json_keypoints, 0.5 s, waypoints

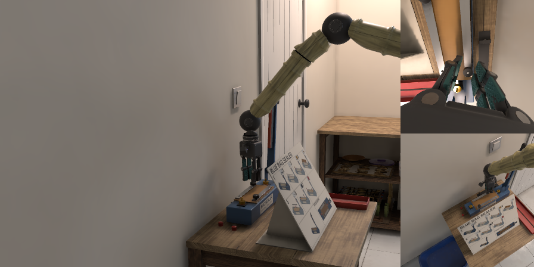R 700 -750 122, -2 0 -100, 45 -89 -1, 32. Base. Camera 1433 1053 691, -27 -94 -19, -96 28 -3
{"arm": {"points": [701.8, -750.0, 242.2, 688.1, -727.1, 122.4, 711.5, -773.1, 122.0]}, "base": [0.0, 0.0, 0.000]}

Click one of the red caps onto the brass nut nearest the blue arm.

{"arm": {"points": [810.9, -614.4, 251.1, 791.5, -592.7, 131.5, 818.3, -640.3, 131.0]}}
